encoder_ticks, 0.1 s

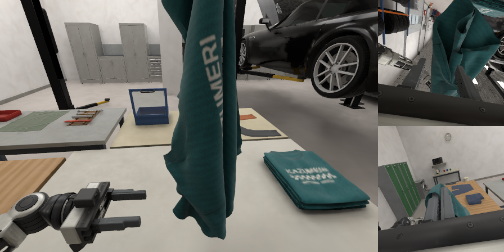R joints -56 147 89 57 11 70 -59, 470 -68 1548, -12 99 10, 99 13 -3, 3. L joints 21 51 -33 108 140 -56 97, 384 90 1075, 0 -100 0, 100 0 0, 54. Torso joints 482. Base. Head -3 26. Camera 132 -5 1386, 90 -5 -44, -5 -100 0
1410,3718,3056,2691,2170,2842,1380,3,2292,2630,1674,3274,3646,1414,3150,54,482,0,0,2048,2013,2343

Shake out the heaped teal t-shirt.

1410,3718,3057,2690,2171,2842,1380,1,2292,2630,1674,3274,3646,1414,3150,54,482,0,0,2048,2015,2342
